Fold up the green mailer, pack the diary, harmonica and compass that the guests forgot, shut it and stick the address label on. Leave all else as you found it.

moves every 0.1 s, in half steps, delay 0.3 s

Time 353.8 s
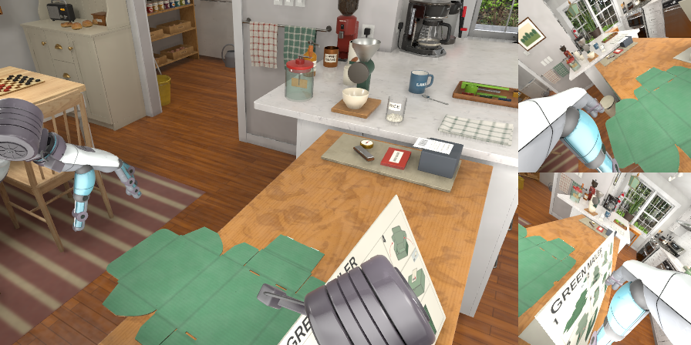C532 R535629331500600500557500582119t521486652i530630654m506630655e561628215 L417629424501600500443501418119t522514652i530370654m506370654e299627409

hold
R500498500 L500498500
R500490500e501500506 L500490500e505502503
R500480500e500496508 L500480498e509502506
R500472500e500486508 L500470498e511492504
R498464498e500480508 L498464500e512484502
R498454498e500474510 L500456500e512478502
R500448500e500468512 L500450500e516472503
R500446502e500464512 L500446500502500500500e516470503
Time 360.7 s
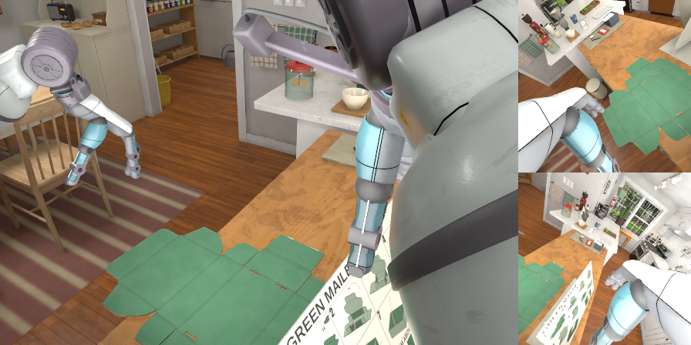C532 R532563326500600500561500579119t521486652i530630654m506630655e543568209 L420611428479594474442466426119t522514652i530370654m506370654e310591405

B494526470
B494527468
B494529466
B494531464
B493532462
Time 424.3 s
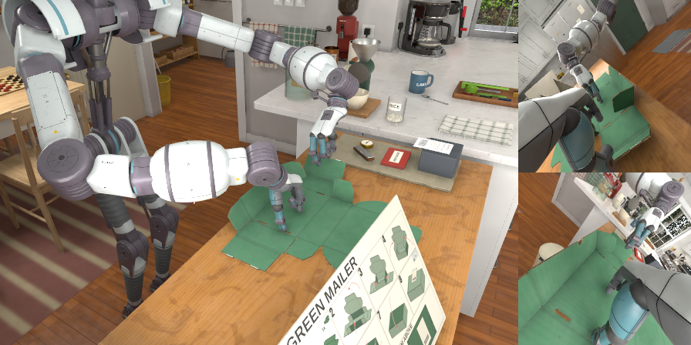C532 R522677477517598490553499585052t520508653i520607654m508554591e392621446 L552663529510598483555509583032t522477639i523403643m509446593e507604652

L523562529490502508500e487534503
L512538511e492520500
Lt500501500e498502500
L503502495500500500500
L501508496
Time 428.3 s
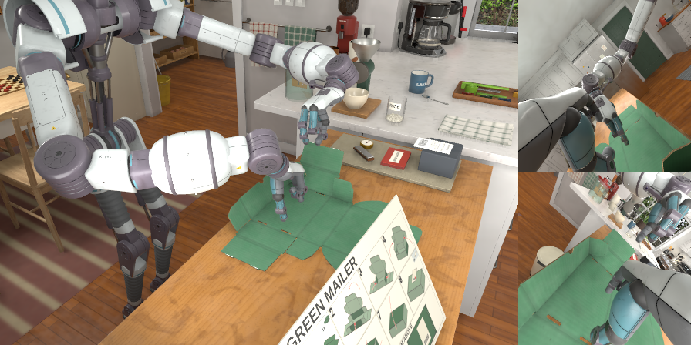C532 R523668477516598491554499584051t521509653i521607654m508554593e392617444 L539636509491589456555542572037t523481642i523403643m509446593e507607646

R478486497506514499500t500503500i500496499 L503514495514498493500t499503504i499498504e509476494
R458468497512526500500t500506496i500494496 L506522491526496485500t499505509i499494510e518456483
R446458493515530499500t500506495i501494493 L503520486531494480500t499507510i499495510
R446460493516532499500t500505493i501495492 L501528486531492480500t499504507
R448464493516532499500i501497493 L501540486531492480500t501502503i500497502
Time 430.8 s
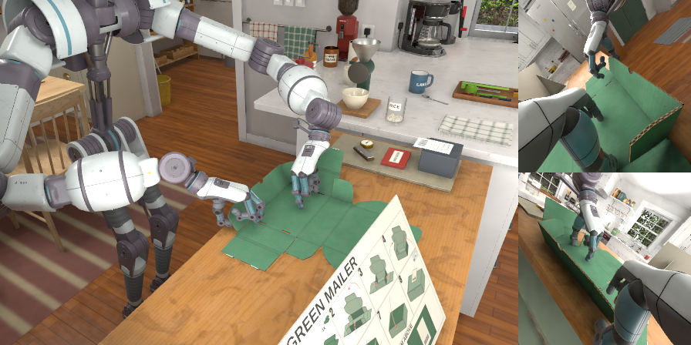C532 R489679470527596496596473488036t523519641i523597643m508554593e338633444 L537677500515598490553501585052t520492653i521394655m509446593e508607628

Lt501496500i501499500
R507504495t499498501 Lt501492500i501504500m500500497
R519496490500490500500 Lt501491500i501506500m500501496
R532488484500480500500 Lt501493500i501505500m500501496
R538484485500470500500 Lt502495500i502504500m500500496
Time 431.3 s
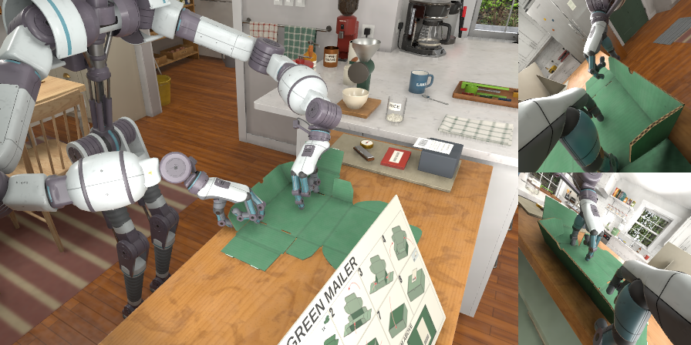C532 R489679470527596496596473488035t523520641i523597643m508554593e338633444 L537677500515598490553501585051t520491653i521394655m509446593e508607628

R532484492502464500500 Lt502496500i502503500m500500496
R529484496502464498500t500501500 Lt501496500i501502500
R529484500502464498500 Lt501497501i501501501m500500499
R530486504502462500500t500502499 Lm500500502
R531486508502462502500
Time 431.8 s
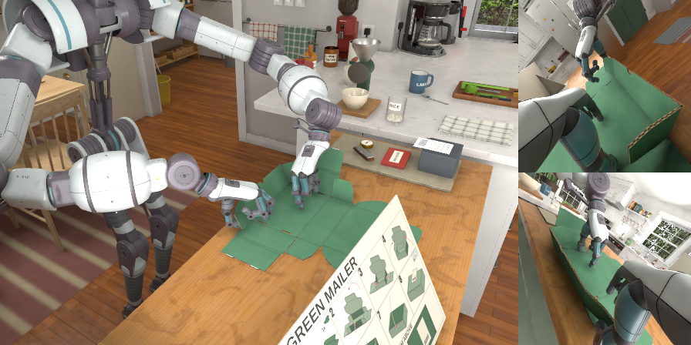C532 R496675468527596501596473511038t523518642i523597643m508554593e344625438 L537677499515598490553500585052t520492653i521394654m509446586e508607628

R530488514502462502500 Lt501498500i501500500m500500503
R528488520504462503500 Lt501497500i501501500
R526490524504462503500 Lt501495500i501503500m500499500
R523492525504462503500 Lt501496500i501502500
R521494527504462503500 Lt501497500i501501500m500500499
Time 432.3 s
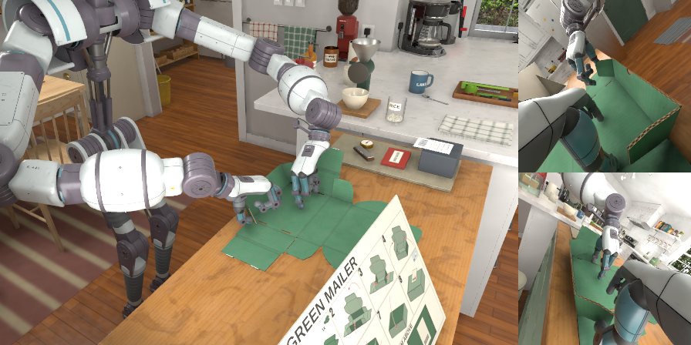C532 R502672472524596511586473543036t523519641i523597643m508554593e355615433 L537677499515598490553500585051t520492653i520394654m509446588e508607628

R520496531504462503500
R515500534504464503500 Lm500500501
R511504537503466505500 Li501500501
R510506543503472505500t500501500 Lt501498501m500500502
R508512551505480505500
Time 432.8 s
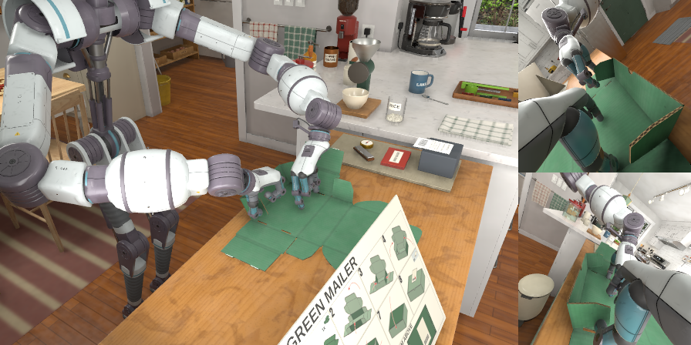C532 R507669480518596521566473570036t523519641i523597643m508554593e370618437 L537677499515598490553500585052t520492653i520394654m509446588e508607628

R500524557e520510512 Lt501498500
R493524552500498502500 Lm500500501
R493488515492500490500 Lt501496500i501502500
R495450474486500479500 Lt501497500i501501500m500500499
R499432447483500474500
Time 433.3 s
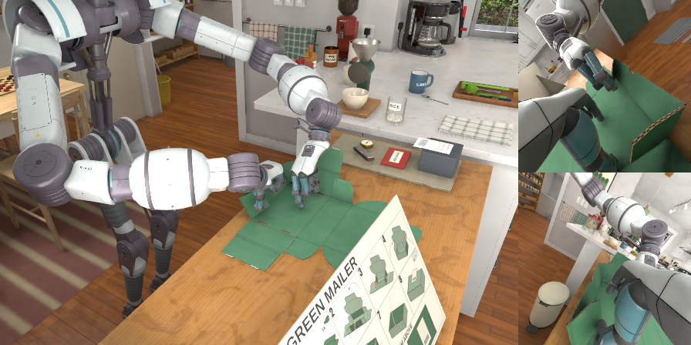C532 R507672494511596526553473580036t522519641i523597643m508554593e380621442 L537677499515598490554501584052t520492653i521394655m509446590e508607628

R503440435482500478500t501500500 Li501501500
R508456420486502491500 Lt501498500
R515474407489502502500e506464483 Lm500500501
R528498404491502506500 Lt501498501
R539522408493502507500 Li501500501
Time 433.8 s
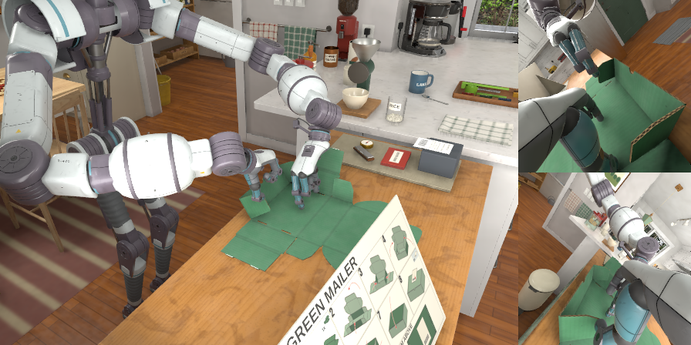C532 R506658484528595512548476584036t523519641i523597643m508554593e372616436 L537677499515598490553501585052t520492653i521394654m509446589e508607628

R548542416493502507500 Lm500500501
R553550421493502505500
R556556428493502505500
R553558433493502505500 Lt501498500i501500500
R539560451e552502525 Lt501497500i501501500m500500499
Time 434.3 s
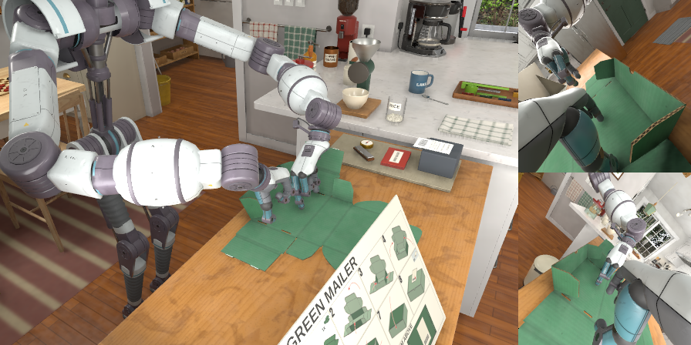C532 R515662459524597504550484585036t523519641i523597643m508554593e379611436 L537677499515598490553501585052t520492653i520394655m509446590e508607628

R522564472e533508519 Lt501496500i501502500m500500498
R511564488 Lt501497500i501501500
R507558497
R509536506 Lt501498500
R511524515t499498501 Lm500500501
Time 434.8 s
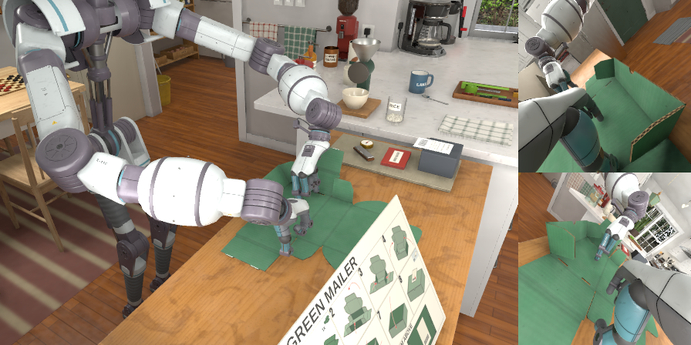C532 R524677446522598501551487585036t523519641i523597643m508554593e395613443 L537677499515598490553500584052t520492653i521394654m509446589e508607628

R516524520 Li501500500
R517524518t500498502
R514522513 Lm500500501
R510524510
Lm500500501
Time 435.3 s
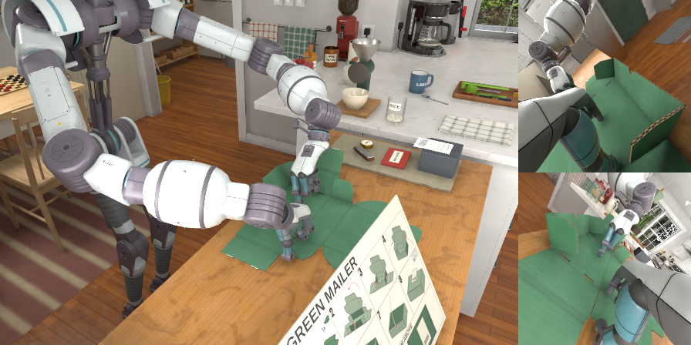C532 R526680448521598499552490585036t522519640i523597643m508554593e397615446 L537677499515598490553500585052t520492653i520394654m509446590e507607628

Rt501501502
R509522508
R509506508t501502502
R509490506
R512474511 Lm500500501
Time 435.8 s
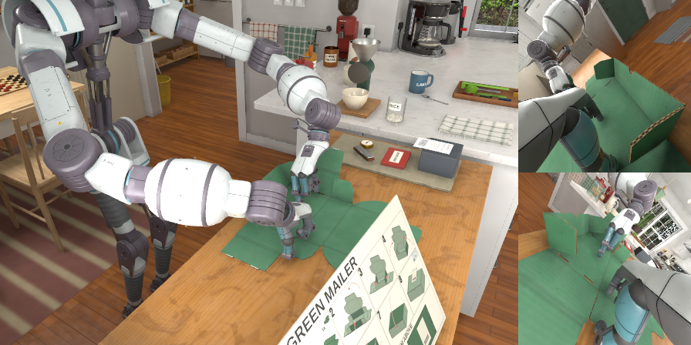C532 R526680448520598498552491585038t522517641i523597643m508554593e398615446 L537677499515598490553500585052t519492653i520394654m509446591e507607628

R515460515t501505499 Li501500501
R519458524t500507498
R523466529t500508498e511482498
R521472527t500508497
R513476517504498499500t501508497
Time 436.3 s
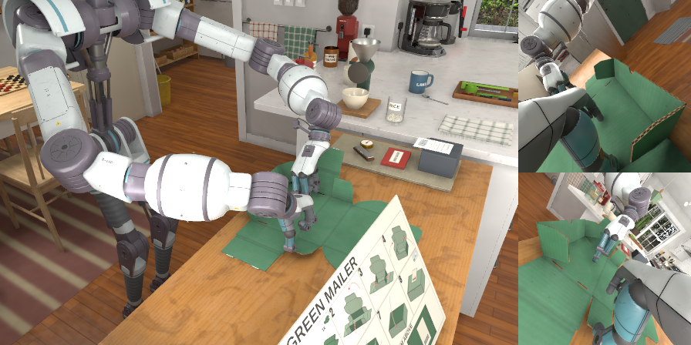C532 R528673450521598499552489585041t523514644i523597643m508554593e397614445 L537677499515598490553500584052t521493653i520394654m509446592e508607628

R494482489509498496500t501507497
R476494458514498493500t501504498
R470526447519496490500t500499500
R474558458523496488500t500496501
R486552477516498491500t500496501
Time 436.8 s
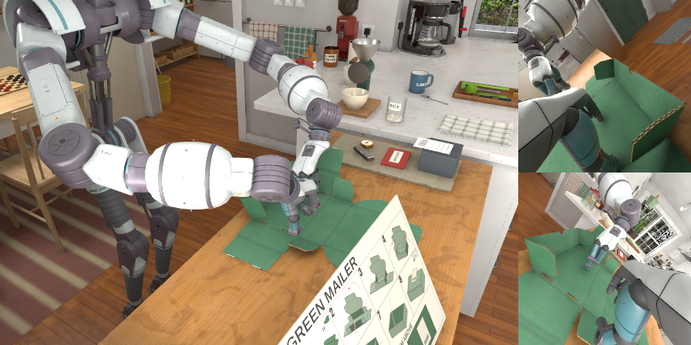C532 R529664452524597503551486585032t523523641i523597643m508554593e397610443 L537677500515598490553501585052t521492653i520394654m509446592e508607628

L502526500
hold
hold
hold
R502508498
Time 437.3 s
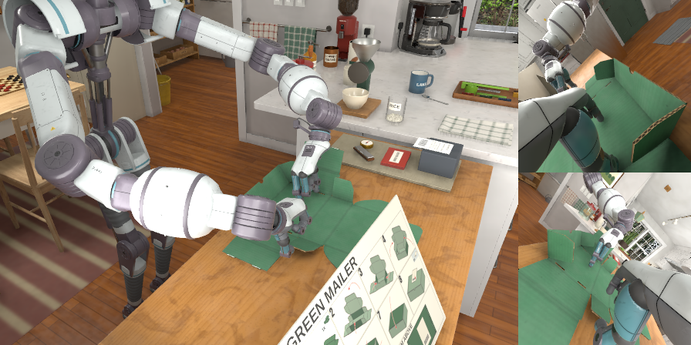C532 R524671445531594515547471583035t523520641i523597643m508554593e393617445 L537677500515598490553501585052t521493653i521395654m509446592e508607628

R505508497
R507508495
hold
hold
R502512498
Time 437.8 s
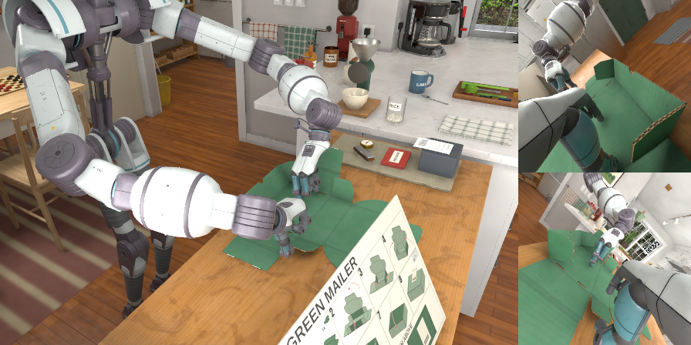C532 R524671445531594515547472583036t523520641i523597643m508554593e393617445 L537677500515598490553501585052t521493653i520395654m509446592e508607628

R507532504507496497500
R514550513511494494500
R523534529e518514520
R530498541500502500500e505498503
R535474548491504506500
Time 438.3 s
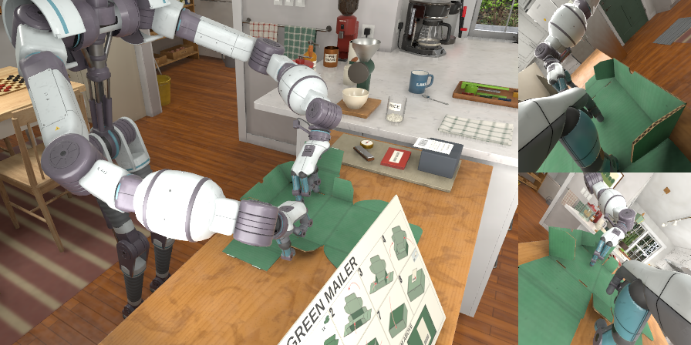C532 R525675446532593518545468583036t523520641i523597643m508554593e395618446 L537677500515598490553501585052t521493653i520395654m509446592e508607628

R538464551483504511500
R542470556483504511500
R544490562486504509500
R544508562493502507500
R542524556t499501500e534504523
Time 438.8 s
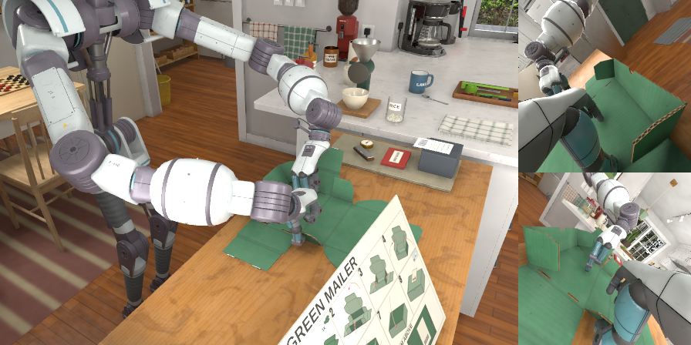C532 R533671458528595511548476584037t523518641i523597643m508554593e400617448 L537677500515598490553501585052t521493653i520395654m509446592e508607628

R535544546500500500500e529512526
R524550532e521518527
R507506504496500501500
R490460478493500505500
R476434456493500505500
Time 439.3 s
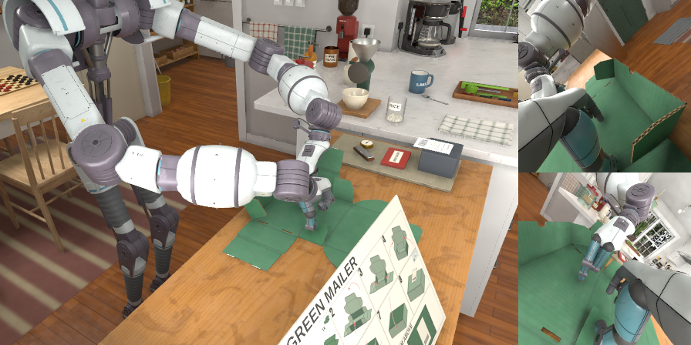C532 R543676473524597506550482585036t522519641i523597643m508554593e409616454 L537677500515598490553501585052t521493653i520395654m509446592e508607628

R462432445495500503500t501500500
R446448438e447470452
R432468433e434480452
R422494435e423496457
R416520444e418508463
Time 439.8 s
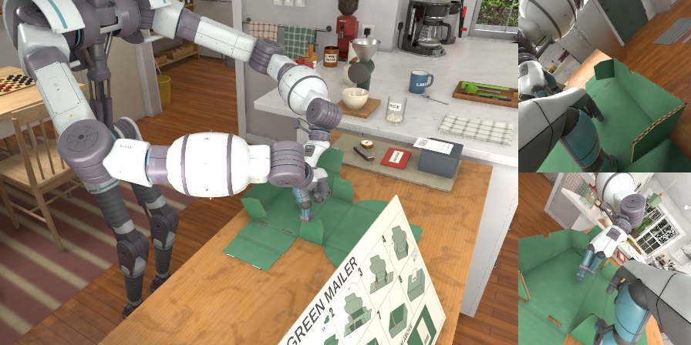C532 R536663464522598500550489586036t523519641i523597643m508554593e405610448 L537677500515598490553501585052t521493653i520395654m509446592e508607628

R412534449
R412538451
R412540451
R418544454
R438552465e445506491
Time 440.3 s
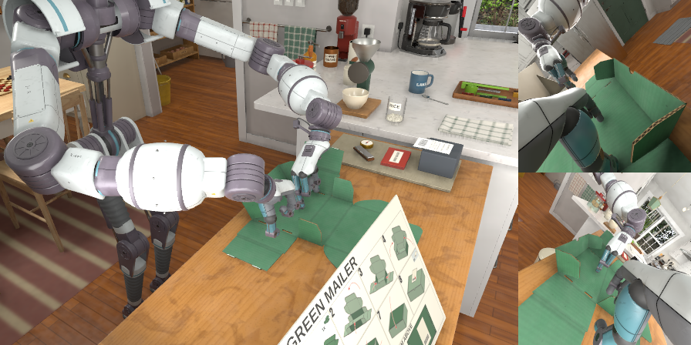C532 R513664449522598500550488586036t523519641i523597643m508554593e383609436 L537677500515598490553501585052t521493653i520395654m509446592e508607628

R462558478
R484562489
R500560500500500502500
R509538508
R511526515
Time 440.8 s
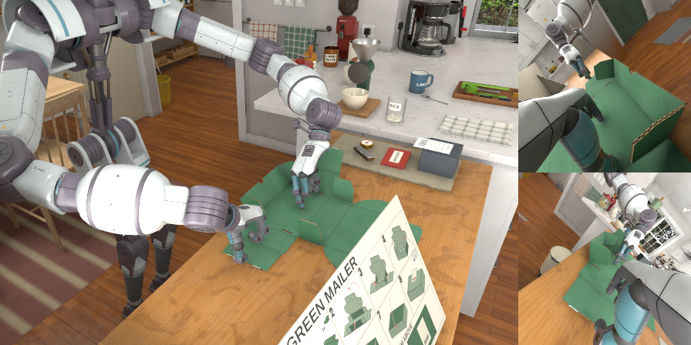C532 R495677440522598501550488586036t523519641i523597643m508554593e365612433 L537677500515598490553501585052t521493653i520395654m509446592e508607628

R514524519t500498502
R517524518
R514524513t501498502
Rt501499502
Rt502500502
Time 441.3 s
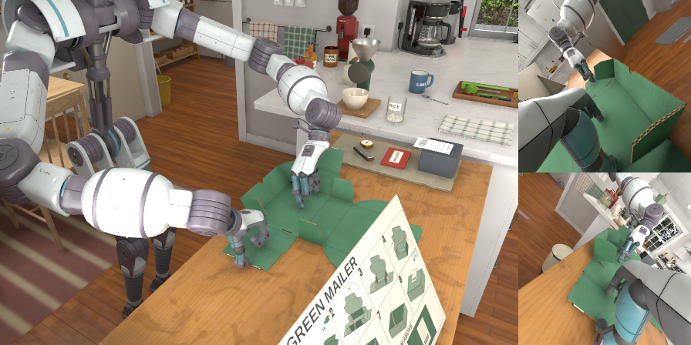C532 R496680442521598499551490586035t522520640i523597643m508554593e367614434 L537677500515598490553501585052t520493653i520395654m509446592e507607628

hold
R509522506
R509506506t502501502
R511488504
R517470508
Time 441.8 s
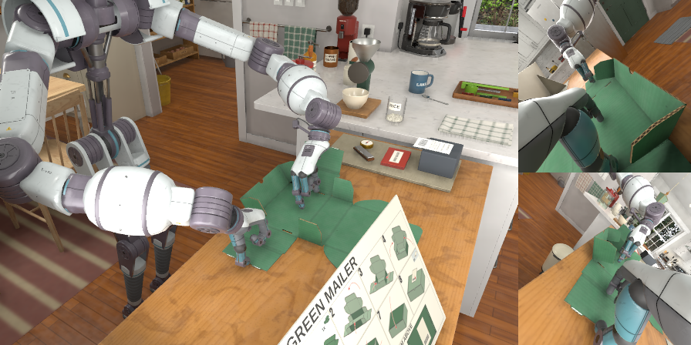C532 R497680443520598498551491586037t522518641i523597643m508554593e367614434 L537677500515598490553501585052t520493653i520395654m509446592e507608628

R520456514t502504500e504482493
R520456522t500507499
R524464532t498509498
R529472539t498510497
R528478541t498511496
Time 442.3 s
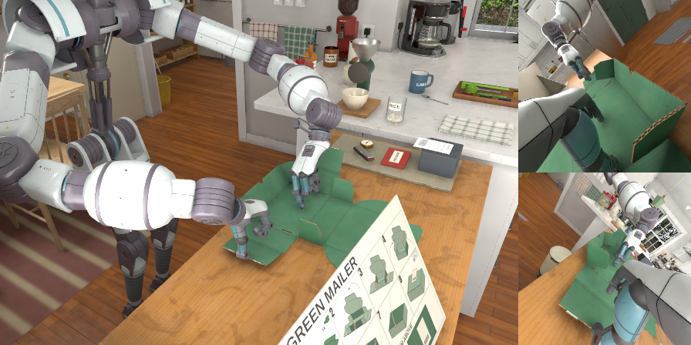C532 R499673445521598499551490585042t525513644i523597643m508554593e368612433 L537677499515598490553501585052t521493653i520396654m509446592e508608628

R516484524t498511495
R500492498t498510495
R481502465 Lt501495500i501496500
R465510444504500499500t500498500 Lt501494500
R465540444509498496500t501495502e469510500
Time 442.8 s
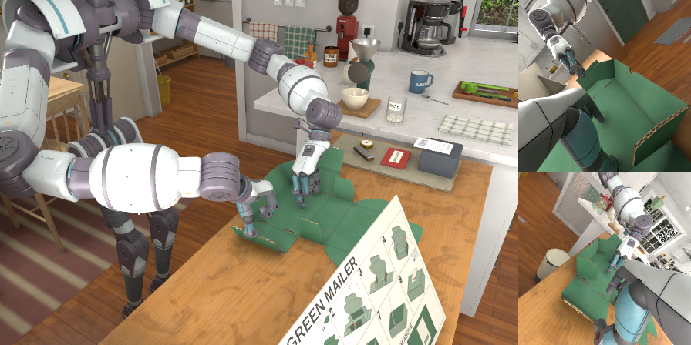C532 R502664451521598499551490586033t522522641i523597643m508554593e370609432 L537677500515598489553501585051t520493653i520398654m509446592e508608628

R474568458512498492500t501495502e482526509
R487554475509498496500
hold
Rt500499500
hold
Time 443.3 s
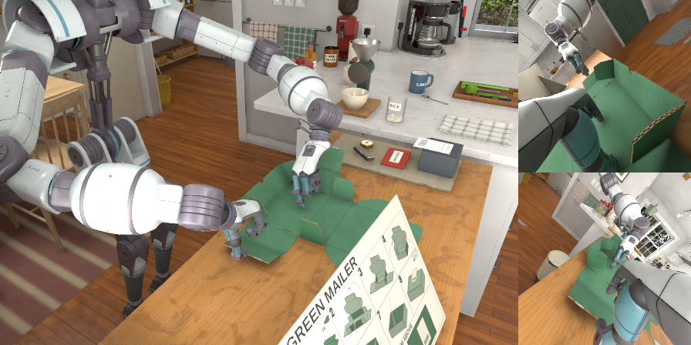C532 R494672439525597506549482585035t523520641i523597643m508554593e364611432 L538678500514598488554502584051t520493653i520396654m509446592e507608629

hold
hold
hold
hold
R501504496
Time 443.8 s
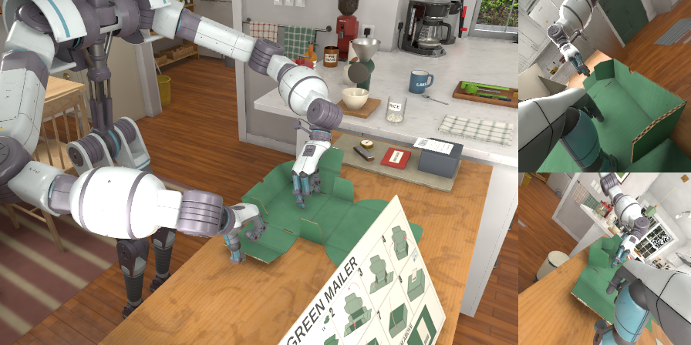C532 R494672439525597506549482585036t523519641i523597643m508554593e363612433 L538678500514598488554502584051t521492653i521396654m509446592e507608629

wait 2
R502506498
R505520503504500499500
R512546511509498494500
R520548522511496494500
R527520536507498495500
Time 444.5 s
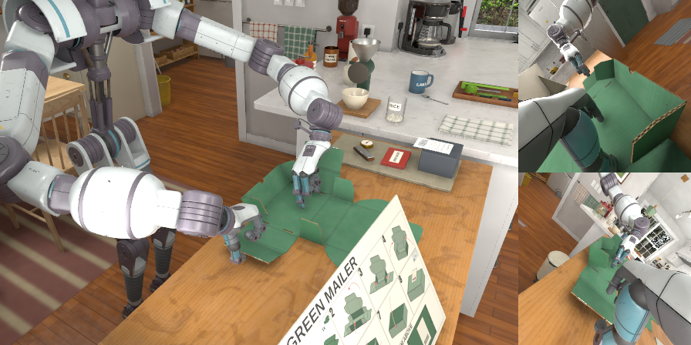C532 R494672439525597506549482585036t523519641i523597643m508554593e363612433 L538678500514598488554502584051t520492653i520396654m509446592e507608629

R530482541
R525454536502500498500t500500501e507486493
R523432529507500497500e506478489
R523430529509498496500e507484493
R526434534512496492500e511492498
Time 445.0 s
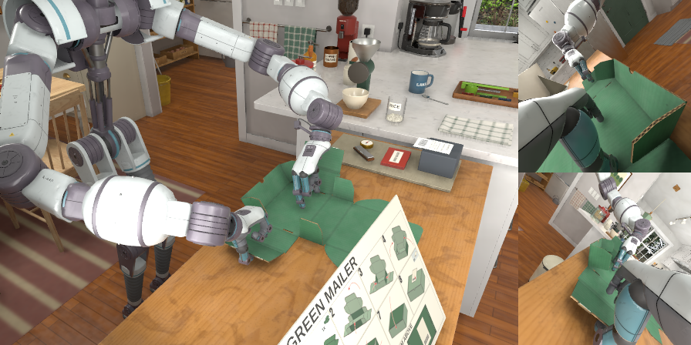C532 R499678446528595513546475585036t523519641i523597643m508554593e367618436 L538678500514598488554502584051t520493653i520396654m509446592e507608629

R528440541514498493500
R531448547514498493500
R537456550516496491500t500502499
R540468555519496490500
R542480562517496489500
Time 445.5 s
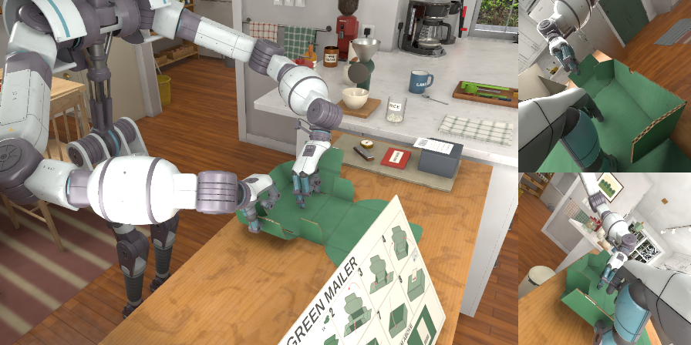C532 R506658457533592521544466583037t523518642i523597643m508554593e369614435 L538678500514598488554502584051t520493653i520396654m509446592e507608629

R543492566514498491500e530522523
R545506567511498494500e534520523
R533502548505500497500
R512484513498502502500
R491456476491502504500 L498512498
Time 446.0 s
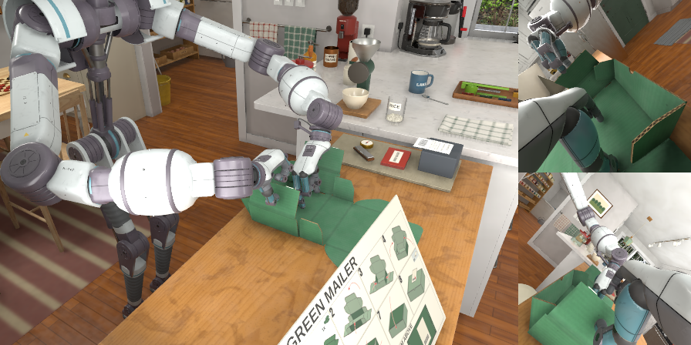C532 R516649474540585535537451578036t523519641i523597643m508554593e377620440 L538678500514598488554502584051t520492653i520396654m509446592e507608629

R475442452486502507500 L502490498
R476450456488502508500 L504466499504498499500
R488474477 L506446501t500499500e513464505
L503458505502498500500t500503500i500499500m500500501
Rt500499500 L503486505
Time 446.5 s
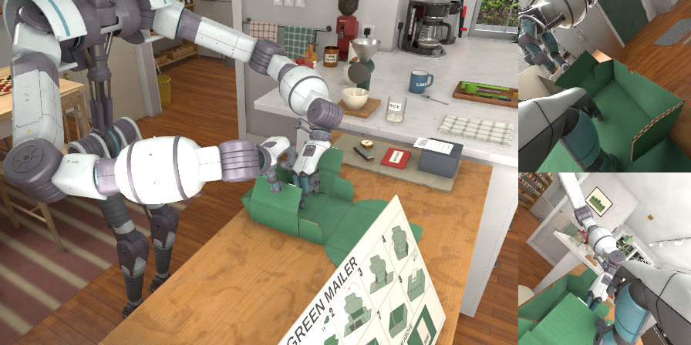C532 R517641476538587530539455580035t523520641i523597643m508554593e378615437 L538677500514598489554502584049t521489653i521394654m509446592e508608629

L502500502
hold
hold
hold
hold
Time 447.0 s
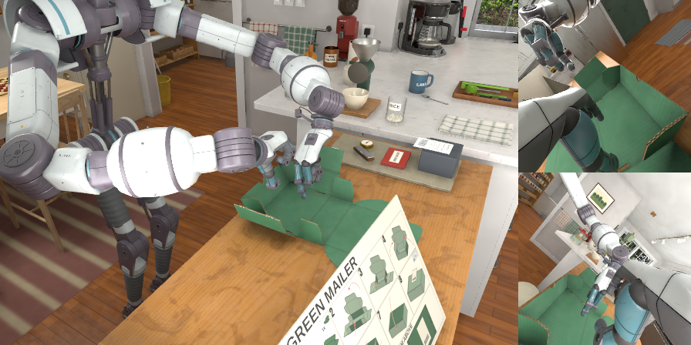C532 R516638473537589528540457581036t523519641i523597643m508554593e377612436 L539668500515598490552500585050t521490653i521393654m509446592e510602630

R497502504 L500504500
hold
hold
hold
R498504502 L498502500
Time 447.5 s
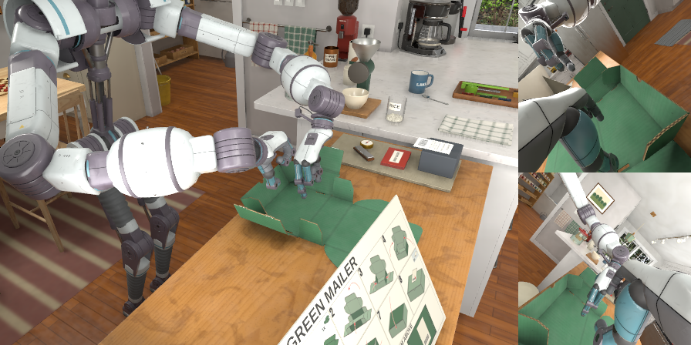C532 R515638473537589528540457581036t523519641i523597643m508554593e377612436 L539668500515598491552500585050t521490653i521393654m509446593e510602630

R496504501 L494502499 B501501500
R493502496 L490502498 B503503500
R489502496e489494494 L490504498 B504504500
R487504495e485494493 L489504496 B505505500
R485504495 L483504494 B506507500
R481502494 L479502494 B507508500
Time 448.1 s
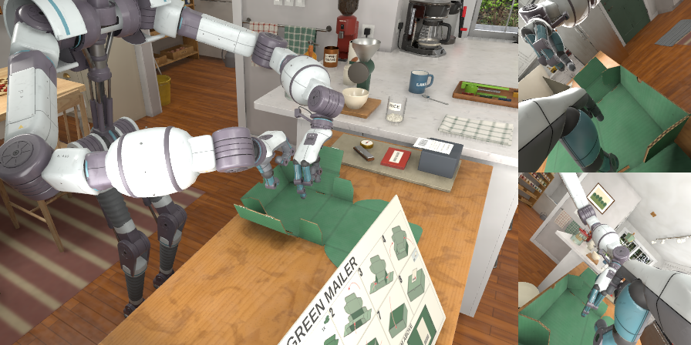C532 R515637473537589528540457581036t523519641i523597643m508554593e377612436 L538668500515598491552500585050t521490653i521393654m509446593e510602630

R477502493 L478502496 B508509500
R475502493 L475502493500500500500 B509509500
R473502490 L473502490 B510510500
R473502490 L471504490 B510511500
R471502490 L469502490 B510511500
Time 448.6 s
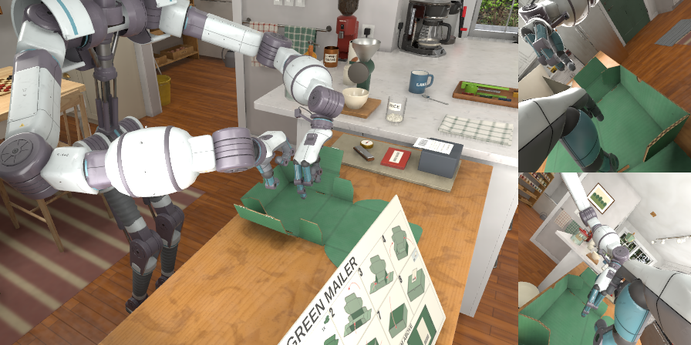C532 R515638473537589528540457581036t523519641i523597643m508554593e376611435 L538668500515598491552500585050t521490653i521393654m509446593e515603632

R469500492 L469502492 B511511500
R469500492 L469500492 B511512500
R469502490 L469502492 B511512500
R469502490 L469502492e501496496 B511512500
R469500490 L469502490 B511512500
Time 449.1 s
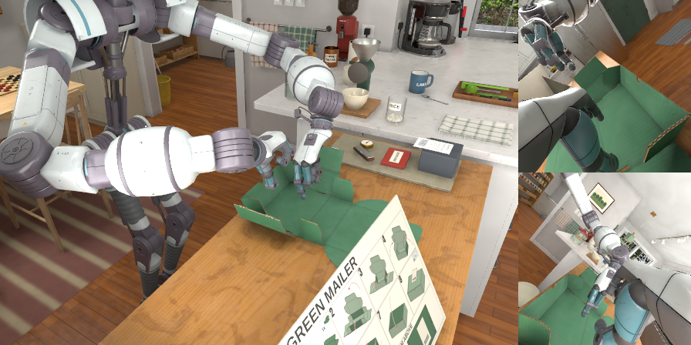C532 R515638473537589528540457581036t523519641i523597643m508554593e376611436 L538668500515598491552500585050t521490653i521393654m509446593e523603634

R469500490 L469500490 B510511500
R471504492e473490492 L469504492 B510510500
R473502490 L473500490 B509510500
R477498491 L477498491 B508509500
R479500494 L479500494 B508508500
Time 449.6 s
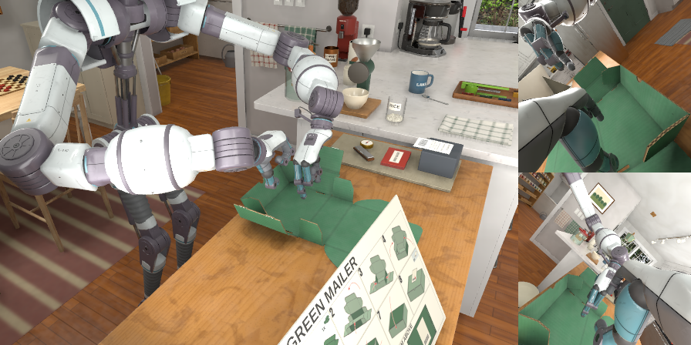C532 R515638473537589528540457581036t523519641i523597643m508554593e376610437 L538668500515598491552500585050t521490653i521393654m508446593e531603636

R481500494 L481500494 B507507500
R483502494 L483500494 B506506500
R487502495 L485500495 B505505500
R491500496 L489500496 B503504500
R494500499 B502503500
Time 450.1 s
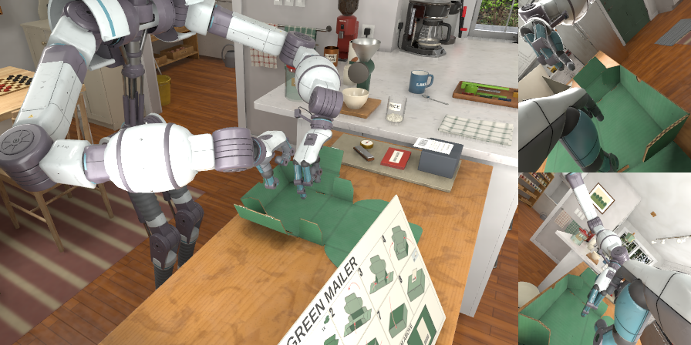C532 R515638473537589528540457581036t523519641i523597643m508554593e376607438 L538668500515598491552500585050t521490653i521393654m509446593e537604637

R496500499
L498500500
R498500500
hold
R500500500
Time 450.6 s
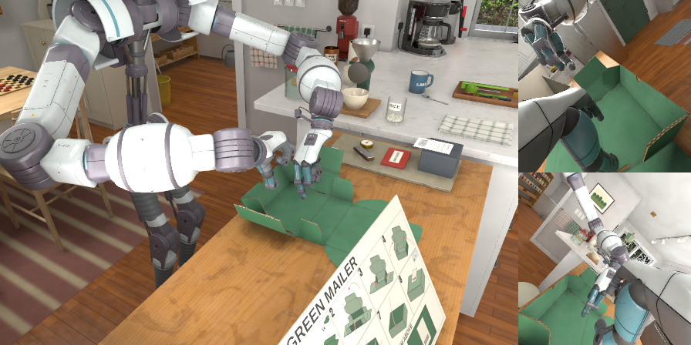C532 R515638473537589528540457581036t523519641i523597643m508554593e376607439 L538668500515598491552500585050t521490653i521393654m509446593e539604637

hold
hold
hold
hold
Rt500500501i500500501
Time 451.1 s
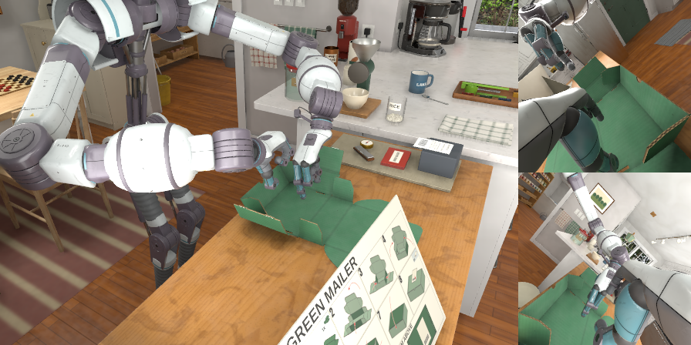C532 R515638473537589528540457581036t523519641i523597643m508554593e376607439 L538668500515598491552500585050t521490653i521393654m509446593e539604637

Rt501496505i500506506m500500508
Rt503486510i502517511m498510532
Rt499475510i504524509m497541554
Rt497476505i506523503m497570548
Rt498483501i506513500m499562525
Rt501492499m501535505
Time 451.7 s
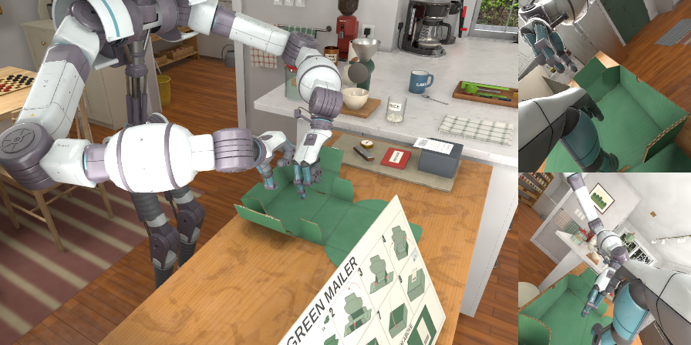C532 R515638473537589528540457581047t524513647i523606650m508555606e376607439 L538668500515598491552500585050t521490653i521393654m508446593e539604637

Rt500497500i501502500m501513500
Rt499499500
hold
Li500499500
Lt500504501i501495501m500500508
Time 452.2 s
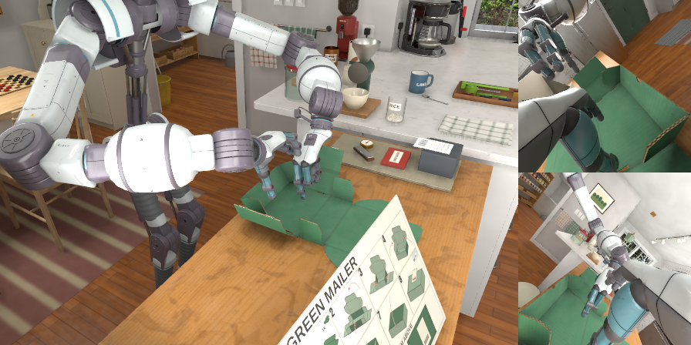C532 R515638473537589528540457581119t523487652i530630653m506628655e376607439 L538668500515598491552500585050t521490653i521393654m509446593e539604637

Lt500512501i504487501m498490532
Lt501516500i507486500m497459554
Lt501516498i507487499m497433549
Lt500512498i504491499m500442526
Li502493499m501467506
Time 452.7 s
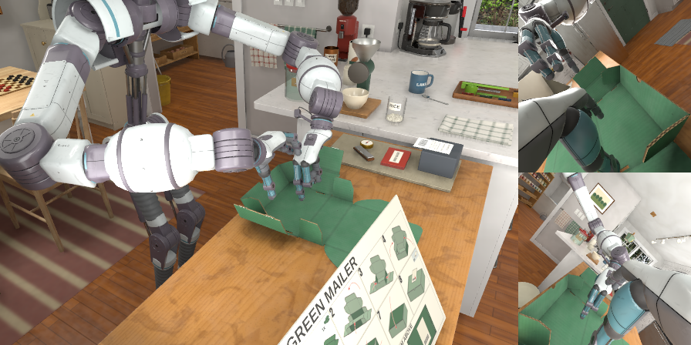C532 R515638473537589528540457581119t522486652i530630653m506630655e376607439 L538668500515598491552500585066t521499654i524383655m508442616e539604637

Lm500484500
hold
hold
R522510482495500515500t500504501i500497501m500498500 L486500491498500498500t500492502i500502501m500503500
R545520462492500529500t500507501i500494501m500494499 L473502480t500488502i500506501m500507500
